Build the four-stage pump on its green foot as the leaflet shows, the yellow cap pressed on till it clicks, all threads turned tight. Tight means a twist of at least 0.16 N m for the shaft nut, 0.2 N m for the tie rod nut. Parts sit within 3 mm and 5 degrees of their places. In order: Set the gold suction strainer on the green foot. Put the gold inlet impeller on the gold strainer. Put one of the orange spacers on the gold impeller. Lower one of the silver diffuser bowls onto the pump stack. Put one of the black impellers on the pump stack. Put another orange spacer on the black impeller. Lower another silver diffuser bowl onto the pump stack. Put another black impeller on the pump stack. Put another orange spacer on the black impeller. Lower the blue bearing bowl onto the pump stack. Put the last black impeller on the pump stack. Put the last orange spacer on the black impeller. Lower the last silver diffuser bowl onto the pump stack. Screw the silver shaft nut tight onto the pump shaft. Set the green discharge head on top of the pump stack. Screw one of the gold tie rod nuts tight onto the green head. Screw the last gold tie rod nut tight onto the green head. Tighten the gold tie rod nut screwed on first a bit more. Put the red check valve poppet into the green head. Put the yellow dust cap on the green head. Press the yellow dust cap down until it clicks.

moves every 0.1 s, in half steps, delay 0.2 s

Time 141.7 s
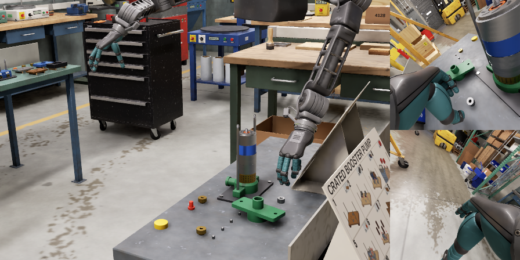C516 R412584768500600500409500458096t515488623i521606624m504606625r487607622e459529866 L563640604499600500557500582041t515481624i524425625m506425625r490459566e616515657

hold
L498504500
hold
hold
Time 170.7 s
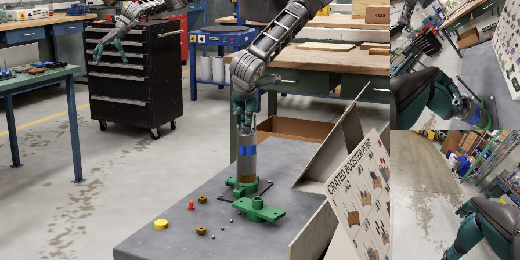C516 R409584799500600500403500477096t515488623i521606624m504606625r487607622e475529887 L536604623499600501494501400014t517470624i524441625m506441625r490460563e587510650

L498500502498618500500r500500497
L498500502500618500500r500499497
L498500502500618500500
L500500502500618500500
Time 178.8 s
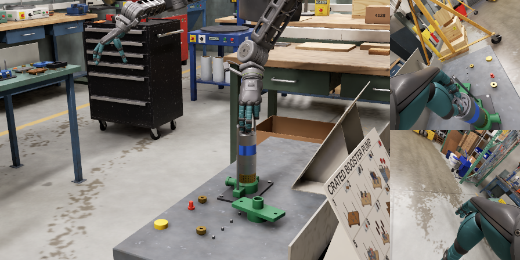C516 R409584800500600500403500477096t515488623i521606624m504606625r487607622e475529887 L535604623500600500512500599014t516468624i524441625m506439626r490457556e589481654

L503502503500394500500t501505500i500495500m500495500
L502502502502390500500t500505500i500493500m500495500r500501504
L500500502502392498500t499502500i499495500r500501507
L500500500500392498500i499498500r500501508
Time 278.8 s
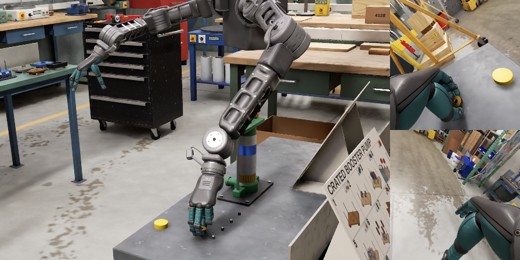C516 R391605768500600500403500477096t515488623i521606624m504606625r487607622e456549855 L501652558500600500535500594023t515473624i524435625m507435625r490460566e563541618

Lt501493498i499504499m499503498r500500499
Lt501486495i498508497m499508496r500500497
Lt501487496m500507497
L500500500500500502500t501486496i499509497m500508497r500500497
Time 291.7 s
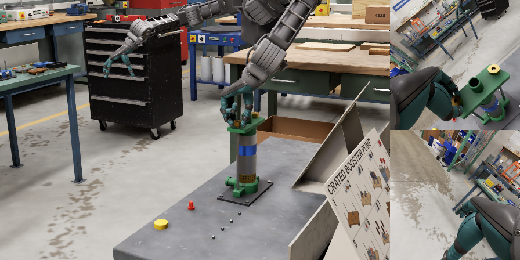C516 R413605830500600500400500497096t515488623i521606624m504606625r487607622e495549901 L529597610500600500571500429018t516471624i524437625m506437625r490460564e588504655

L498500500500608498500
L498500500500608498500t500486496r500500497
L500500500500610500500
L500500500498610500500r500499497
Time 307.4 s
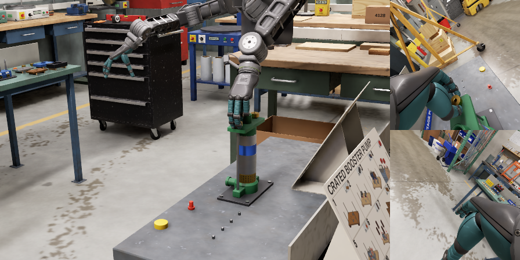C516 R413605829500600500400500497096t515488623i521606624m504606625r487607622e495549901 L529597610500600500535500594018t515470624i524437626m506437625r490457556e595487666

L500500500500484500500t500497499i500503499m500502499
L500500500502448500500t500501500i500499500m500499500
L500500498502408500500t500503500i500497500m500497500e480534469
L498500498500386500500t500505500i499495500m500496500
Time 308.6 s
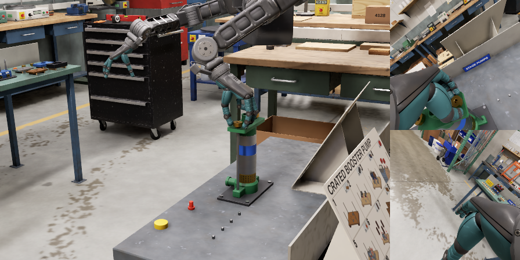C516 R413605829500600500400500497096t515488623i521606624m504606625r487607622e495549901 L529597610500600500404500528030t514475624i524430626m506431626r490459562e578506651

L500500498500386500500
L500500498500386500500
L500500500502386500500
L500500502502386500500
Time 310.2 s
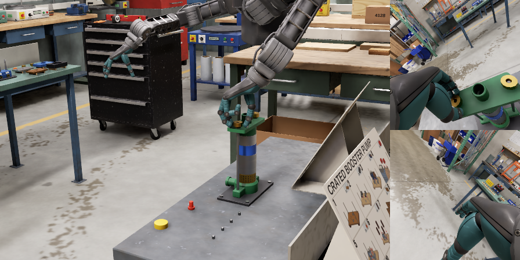C516 R413605830500600500400500497096t515488623i521606624m504606625r487607622e495549901 L529597610500600501597500476030t514475624i524430626m506431625r490459566e594500659

hold
Lt501496500i500507499m500505500
L500500500500504500500
L500500500500506500500t500496500i500506500m500505500
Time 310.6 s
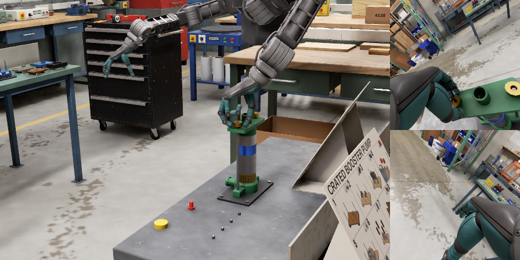C516 R413605830500600500400500497096t515488623i521606624m504606625r487607622e495549901 L529597610499600501598501481029t514475624i524431626m506431625r490459566e596498661

L500500498500510500500t500497500i500504500m500505500
L500500500500528500500t500502500i500499500m500505500
L500500500498548500500t500496499i499502499m500502499
L500500500498576500500t501489497i499505498m500504497r500500498
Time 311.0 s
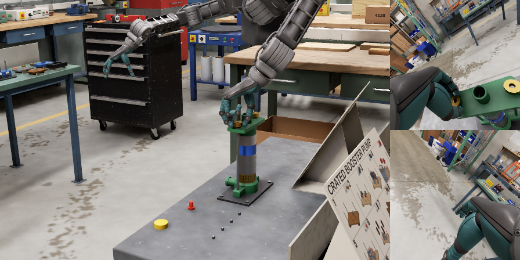C516 R413605830500600500400500497096t515488623i521606624m504606625r487607622e495549901 L529597610499600501597501475020t515472624i524437626m506436626r490459566e595499660

L500502500500596498500r500500497e449548462
L500500500500608498500
L500500500500610498500t500489497i499507498m500505498r500500497
L500500500500610500500t500487497m500506498r500500497
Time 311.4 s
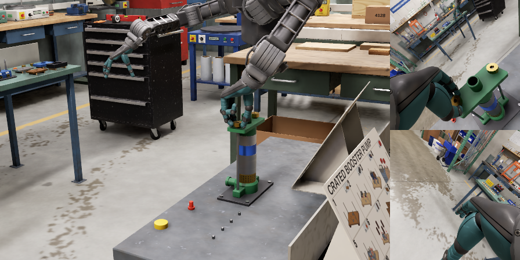C516 R413605829500600500400500497096t515488623i521606624m504606625r487607622e495549901 L529597610500600500569500427019t516471624i524437625m506437625r490459563e588506655

L500500500500610498500
L500500502500608498500t500486496i498508498r500500497
L500500502500608498500m499507498
L500500502500610500500t501486496r500499497e481518494
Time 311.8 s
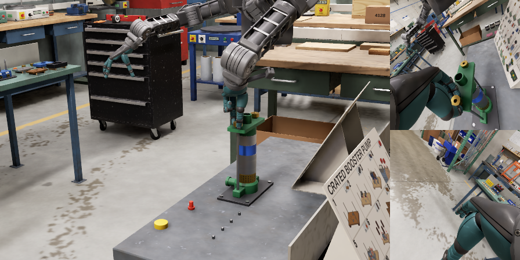C516 R413605830500600500400500497096t515488623i521606624m504606625r487607622e495549901 L529597610500600500498500400018t515470624i524437625m506437625r490459560e575514649

L500500502500610500500
L500500502500610500500
L500500502498610500500r500499499
L500500502498610500500
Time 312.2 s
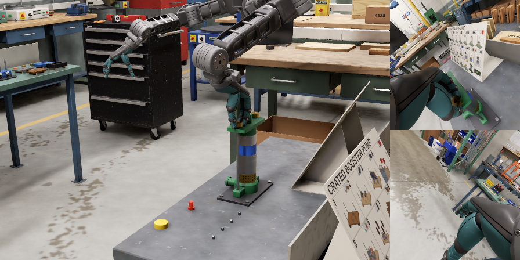C516 R413605829500600500400500497096t515488623i521606624m504606625r487607622e495549901 L529597610500600500429500429018t516471624i523437625m505438625r490458557e570517648

L500500502500610500500
L500500502500610500500
L500500502500608500500e541458519
L502500502500608500500t499486496r500499500
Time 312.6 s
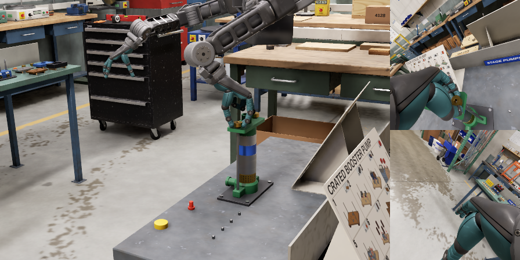C516 R413605829500600500400500497096t515488623i521606624m504606625r487607622e495549901 L529597610500600500400500499018t516471624i523437625m505438625r490457556e573512649

L502500500500610500500
L502500500500610500500e552444536
L502500500500608500500
L502500500500608500500
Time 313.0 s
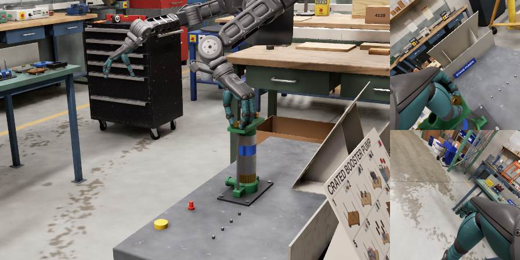C516 R413605830500600500400500497096t515488623i521606624m504606625r487607622e495549901 L528597610500600499428500569018t515470624i523437625m505438625r490457556e582503653

L502500500502610500500e549454546
L502500500502610500500
L502500500502602502500
L504500501500566502500
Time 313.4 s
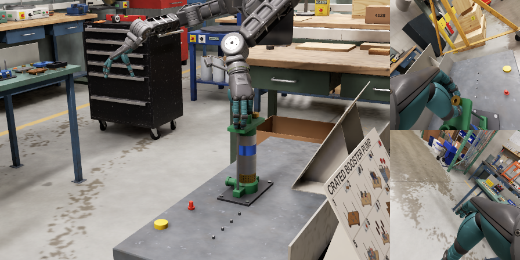C516 R413605829500600500400500497096t515488623i521606624m504606625r487607622e495549901 L528597610501600500497500600018t515470624i523437625m505437625r490457556e591492661

L502500500500526502500
hold
hold
L502500500502494500500t500490497i499506498m501505497
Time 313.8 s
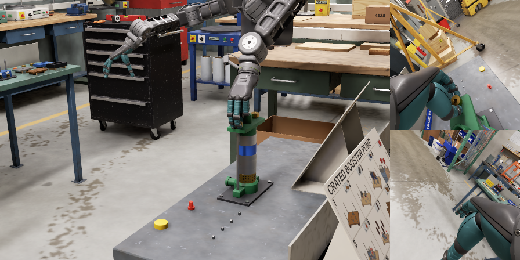C516 R413605829500600500400500497096t515488623i521606624m504606625r487607622e495549901 L528598610500600499536501593018t515470624i523437625m505437625r490457556e596488666

L502500500502484500500t500497499i500502499m500502499
L500502500502448502500t500501500i500499500m500499500
L500502498502410502500t500504500i500497500m499498500
L500500498500388500500t500505500i499496500m500496500e466542458
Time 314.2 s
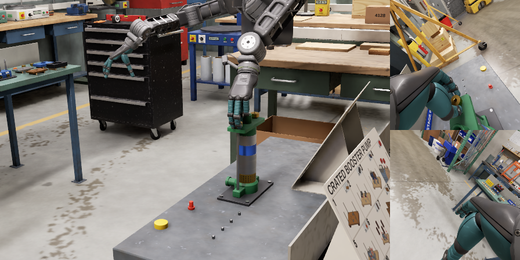C516 R413605829500600500400500497096t515488623i521606624m504606625r487607622e495549901 L529597611500600500529500596019t514470624i524436625m506436625r490457556e595488666

L500500498500384500500m500497500
L500500500500384500500t501501500i500497500m500497500r500501503
L500500500500384500500t501500500m500498500r500501505e446560456
L500500500500382498500m501499500r500501505
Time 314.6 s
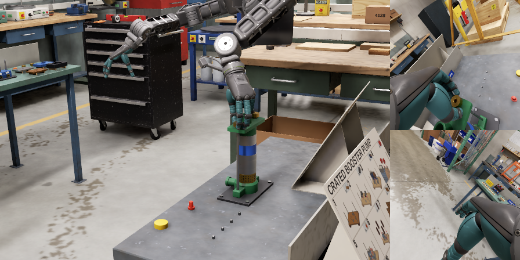C516 R413605830500600500400500497096t515488623i521606624m504606625r487607622e495549901 L528598610499600500456500590028t514475624i523432625m506432626r490457556e590495659

L498500500500382500500r500501505
L500502500500384500500r500501504
L500502498502386500500r500502504
L500502498502386500500
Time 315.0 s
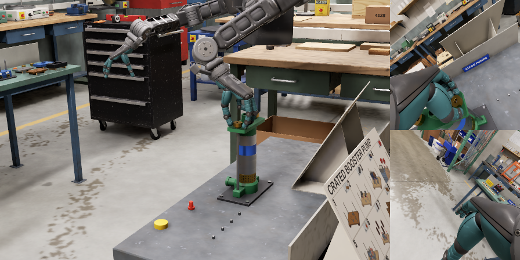C516 R413605830500600500400500497096t515488623i521606624m504606625r487607622e495549901 L528597610499600499404499529029t515475624i524431625m506431626r490458563e579507651

L500500500500386500500
L500500500500386498500e481532492
L502500500500386500500
L500500500500388500500
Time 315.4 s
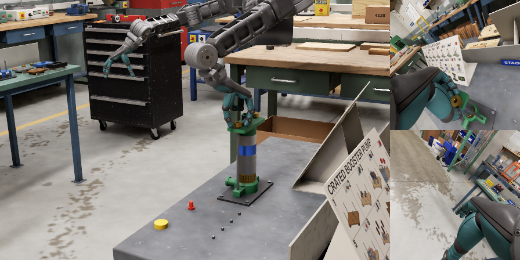C516 R413605829500600500400500497096t515488623i521606624m504606625r487607622e495549901 L528598610500600499413499451029t515475624i524431625m506431626r490460566e571514648

L502502502500386500500
L502502502500386500500
L502498498500386502500e545478512
L502500498500386502500
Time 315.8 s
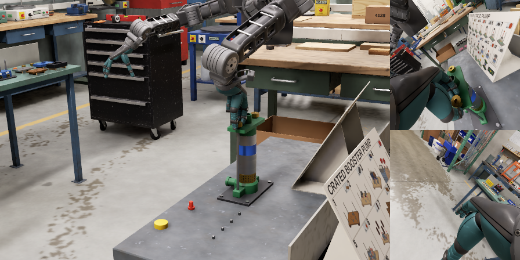C516 R413605830500600500400500497096t515488623i521606624m504606625r487607622e495549901 L528598610500600500475500403029t515475624i524431625m507431626r490460566e571517648

L502500500500386502500
L502500502500386500500
L502500502500386502500e575454539
L502500502500386502500
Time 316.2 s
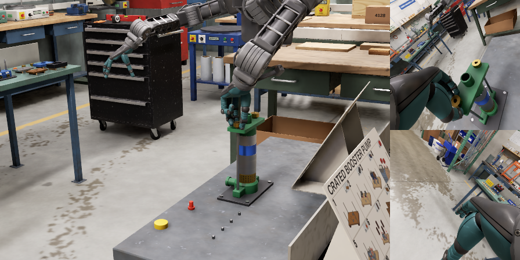C516 R413605830500600500400500497096t515488623i521606624m504606625r487607622e495549901 L529598610500600500552500414029t515475624i524430625m506431626r490460566e581511651

L502500502500394502500
L502500502500430500500
hold
hold
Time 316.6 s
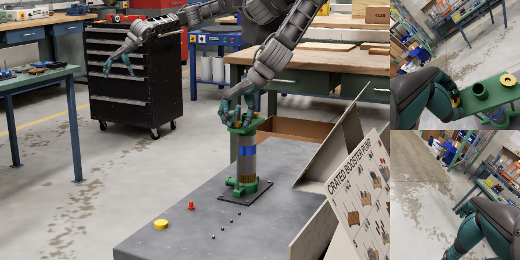C516 R413605830500600500400500497096t515488623i521606624m504606625r487607622e495549901 L529598610500600501596500474029t515475624i524430625m506431626r490460566e594501659

L500500500
Lt500497501i500505500m500506500
hold
L500500500500502500500t500496500i500505500m500506500
L500500500500506500500t500494500i500505500m500501500
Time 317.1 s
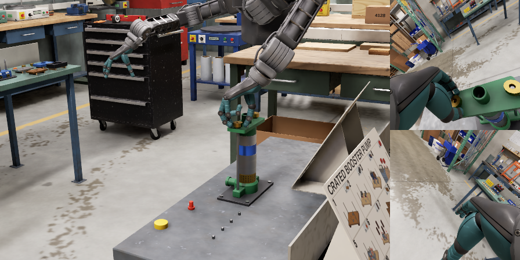C516 R413605830500600500400500497096t515488623i521606624m504606625r487607622e495549901 L529598611500600501598500479028t515474624i524432625m506432626r490460566e595499660

L500500498500510500500i500505500m500500499
L500500500500528500500t500499500i500501500m500503499
L500500500500548500500t500494498i499504499m500506498r500500499
L498502500500576500500t501488496i499507497m499509497r500500497e466542470
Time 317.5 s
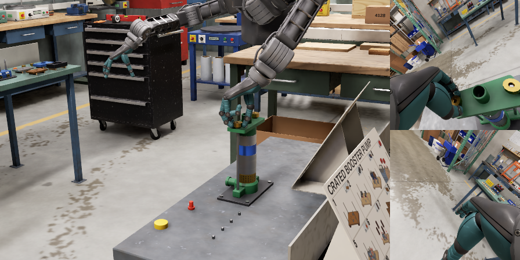C516 R413605830500600500400500497096t515488623i521606624m504606625r487607622e495549901 L529598610500600501597500475020t515471625i524437626m507435626r490460566e595500660

L498500500500596500500t501486495
L498500500500608500500r500500497
L500500500500610500500t500485495i499507498r500500497
L498500500500610500500t500484495m500507497
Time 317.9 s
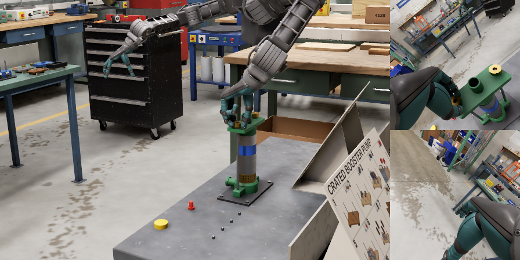C516 R413605830500600500400500497096t515488623i521606624m504606625r487607622e495549901 L529598610500600500574500433018t516471624i524438625m506437625r490460563e588507654

L498500500500610500500r500500497
L498500502498610498500t499485496
L498500502498610498500r500499497e469520493
L498500502498610500500
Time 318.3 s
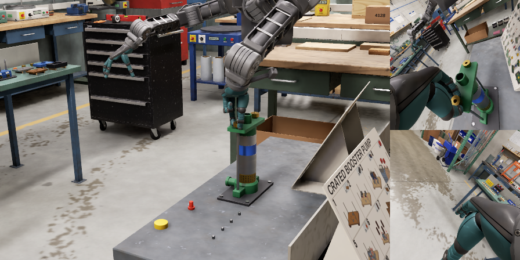C516 R413605829500600500400500497096t515488623i521606624m504606625r487607622e495549901 L529598610499600500506500400018t516470624i524438625m506437625r490460560e575514649

L500500502500610500500
L500500502500610498500t499484495r500499499
L498500502500612498500e511486505
L500500502500612500500
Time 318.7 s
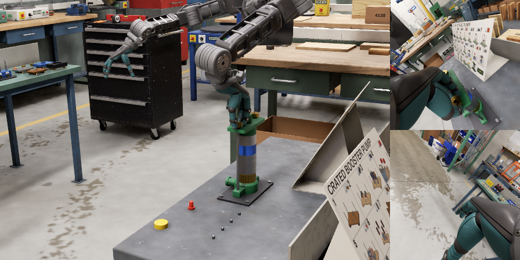C516 R413605829500600500400500497096t515488623i521606624m504606625r487607622e495549901 L529598610499600500435499424018t516471624i524438625m506438625r490459557e570517648

L500500502500610502500t498484495r500499499
L500500502498610500500e538464514
L499500504498612500500
L501500504500612500500
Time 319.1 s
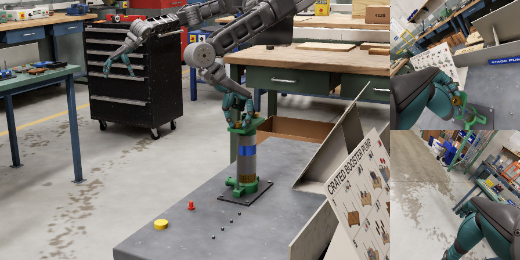C516 R413605829500600500400500497096t515488623i521606624m504606625r487607622e495549901 L529598610500600500402500481018t516471624i524438625m506438625r490458557e573513649

L502500502500610500500
L502500502500610500500e554442536
L503500503500612502500
L503500503502612502500
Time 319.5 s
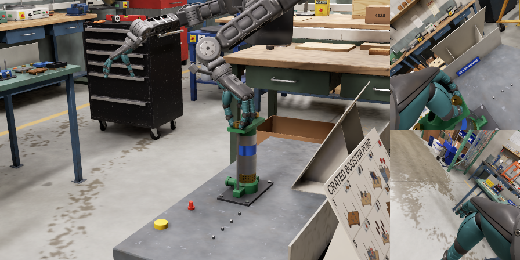C516 R413605829500600500400500497096t515488623i521606624m504606625r487607622e495549901 L528598610500600500417500555018t515470624i524438625m506437625r490457556e582503653

L503500503502612500500e551452548
L503500503500610500500
L503500503500604502500
L503498503500568502500
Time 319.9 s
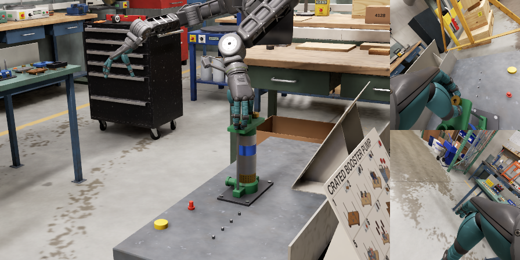C516 R413605830500600500400500497096t515488623i521606624m504606625r487607622e495549901 L528598610500600500488500599018t515470624i524438625m506437625r490457556e592493661

L504498501500530500500
hold
hold
L502500500502496502500t500488497i498506498m500505499
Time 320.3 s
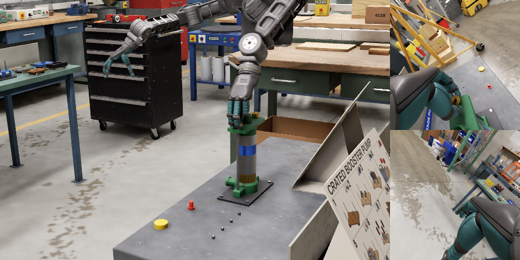C516 R413605830500600500400500497096t515488623i521606624m504606625r487607622e495549901 L528598610500600499537501593018t515470624i524438625m506437625r490457556e596488666

L502500500502486502500t500496499i499502499m500502499
L502500500502448500500t500501500i500499500m500499500
L502500502502410500500t500503500i501497500m500497500e486534472
L500500502500390500500t500504500i500495500m500495500
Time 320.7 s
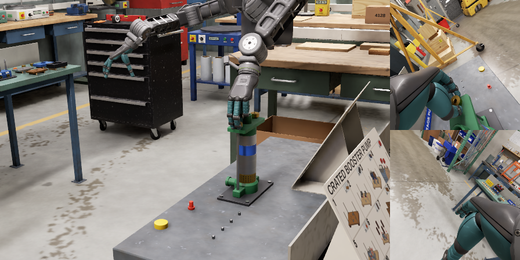C516 R413605830500600500400500497096t515488623i521606624m504606625r487607622e495549901 L528598610500600500534500594019t515471624i524438625m506437625r490457556e596488666

L500500502500386500500
L500500502500386500500i500497500m500497500r500501502
L498500502500386500500r500501505e448558456
L498500502500386500500i500499500r500503506
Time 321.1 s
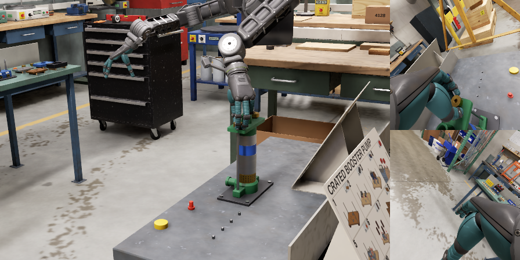C516 R413605830500600500400500497096t515488623i521606624m504606625r487607622e495549901 L529598610499600500466500594027t515475624i524433625m506433625r490457556e590496659

L498500502500386500500r500502506
L500500500500386498500r500501505
L500500500500386498500
L500500500500386500500
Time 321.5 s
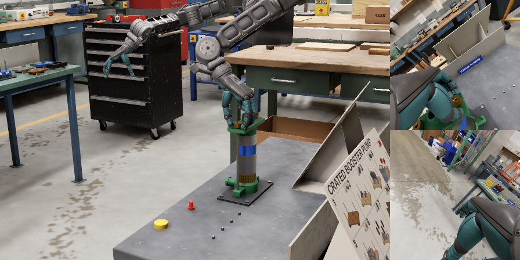C516 R413605830500600500400500497096t515488623i521606624m504606625r487607622e495549901 L528598610499600499409499541030t515476624i524431625m506431625r490460562e579507651

L500500500500386500500r500500501e472540488
L502500498500388500500
L502502500500388500500
L502502500500388500500m500499500
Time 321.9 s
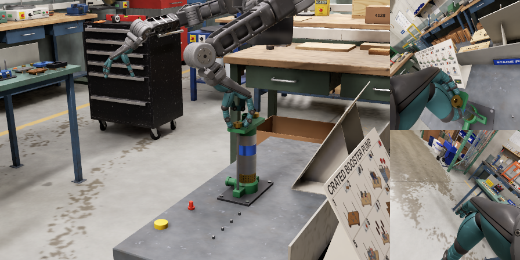C516 R413605829500600500400500497096t515488623i521606624m504606625r487607622e495549901 L528598610500600499404500472030t515476624i524431625m506431625r490460565e572515648

L499504504502386500500
L501502504500386502500m500497501
L502498498498386502500m500499500e546478512
L502498498500386500500
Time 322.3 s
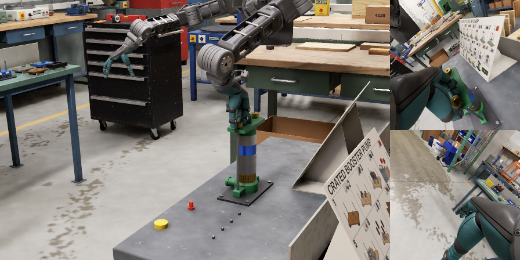C516 R413605829500600500400500497096t515488623i521606624m504606625r487607622e495549901 L528598610500600500461501408030t515476624i524431625m506431625r490460566e571517648

L500502500500386502500
L502502500500386502500
L502500500500386502500e574456537
L502500502500386500500
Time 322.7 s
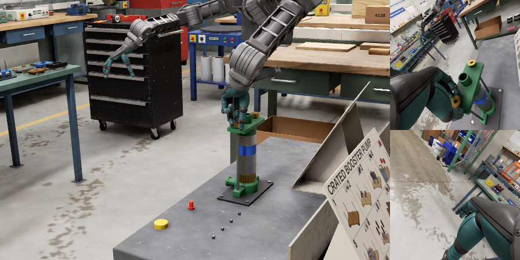C516 R413605829500600500400500497096t515488623i521606624m504606625r487607622e495549901 L528598610500600500540500408030t515476624i524431625m506430625r490460566e581512651

L501500504500394500500
L502500502500432502500
L502500500500472502500
hold
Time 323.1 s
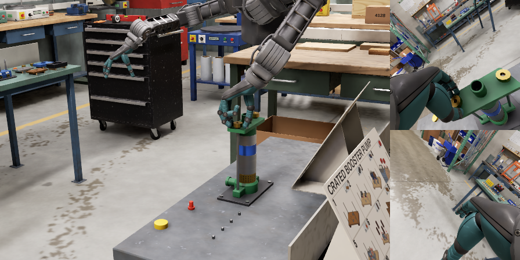C516 R413605830500600500400500497096t515488623i521606624m504606625r487607622e495549901 L528598610501600501593500463030t515476624i524431625m506430625r490460566e594502658

hold
L500500502500504500500t500495500i500505500m500505500
hold
L500500500500506500500t500495500i500505500m500505500
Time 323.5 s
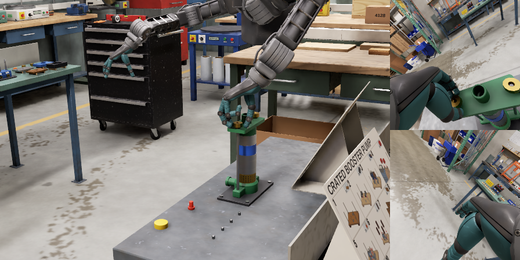C516 R413605829500600500400500497096t515488623i521606624m504606625r487607622e495549901 L529598610500600501597500476030t515476624i524431625m506430625r490460566e596500660

L500500500498510500500t500495500i500505500m500505500
L500500500498528500500t500501500i500505500m501500500
L500500500500548500500t500497499i499501499m500501499
L498502500500572500500t501491497i499503498m500504498r500499499e466542470
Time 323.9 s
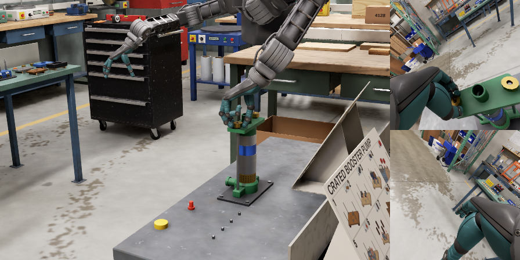C516 R413605830500600500400500497096t515488623i521606624m504606625r487607622e495549901 L529598611500600500596500471020t515471625i524437626m506435626r490460566e595501659

L500500498500588500500t501485496i499505498m499507498r500500497
L498500500500596500500t500488497m500506498
L498500500500600498500t499487497m500506498r500500497
L496500499500600498500t499486496i499506498m500507497r500500497
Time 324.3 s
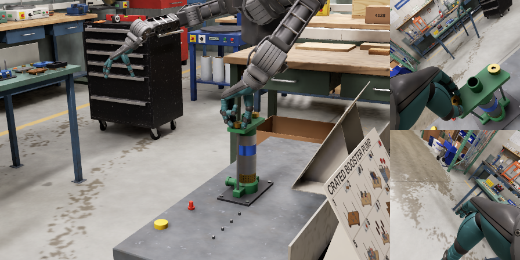C516 R413605829500600500400500497096t515488623i521606624m504606625r487607622e495549901 L529598610499600500573500432019t517470624i524437625m506436625r490460565e589507654

L498500502500600498500r500500497
L498500502500598500500t498485495r500500497
L498500502500600500500r500499497
L498500502500600500500
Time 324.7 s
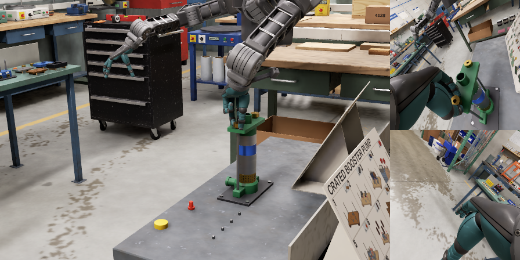C516 R413605829500600500400500497096t515488623i521606624m504606625r487607622e495549901 L529598610500600500521500402018t517470624i524438625m506436625r490460561e576514649

L497500503500600498500e486512497
L497500503500600498500r500499498
L497500503500594500500
L497500503500562500500t496485496r500499499
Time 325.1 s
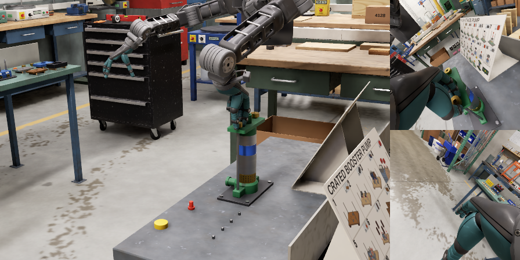C516 R413605829500600500400500497096t515488623i521606624m504606625r487607622e495549901 L529598610500600500446500416018t517470624i524438625m506437625r490459558e570517648

hold
hold
Lt494485495r499499500
L499500504500506500500t494482494i498507498m500508497
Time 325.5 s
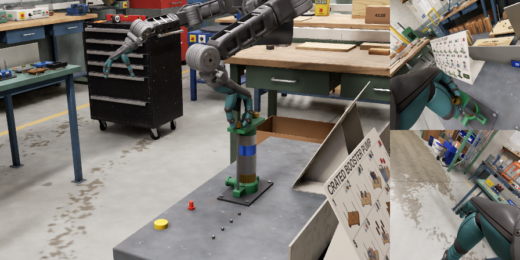C516 R413605829500600500400500497096t515488623i521606624m504606625r487607622e495549901 L529598610500600500415500447018t518470624i524438625m506437625r490458556e570517648

L499502504500530500500t496475490i498511497m500511496
L499504506500558500500t496474489m500512495
L499504506500574500500t496473489i498512496m500513495
L501504506500576500500t495473489
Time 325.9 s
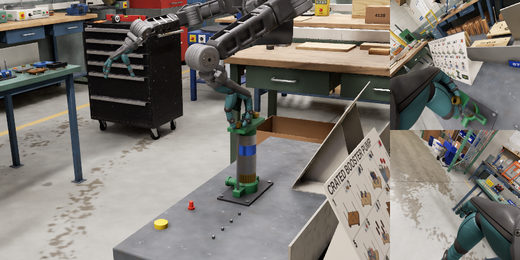C516 R413605829500600500400500497096t515488623i521606624m504606625r487607622e495549901 L529598610500600500412500453017t518469624i524438625m506437625r489457556e571516648

L501504506500576502500e528476510
L501504506500572500500
L501504506500550500500
hold
